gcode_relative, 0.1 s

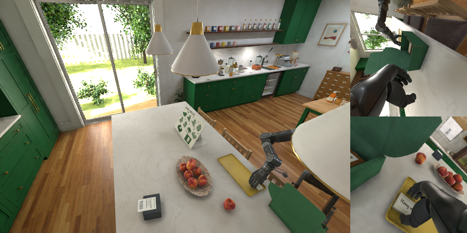R 513 -339 25, -1 0 -100, 97 -24 -1, 57, tips 15 14 124, 21 86 125, 4 86 126, -12 86 122, -28 89 109. L 628 134 123, 69 -21 -69, 30 95 0, 31, tips 15 -24 125, 21 -70 126, 4 -70 125, -13 -70 122, -27 -72 109. Base. Camera 1397 -211 1042, -53 -66 -53, -77 63 -1

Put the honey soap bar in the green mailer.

T1 G91 G1 X0.9 Y-0.5 Z-0.4 A0.0 B0.0 C0.0 S62.8
T2 G91 G1 X-0.4 Y0.2 Z0.2
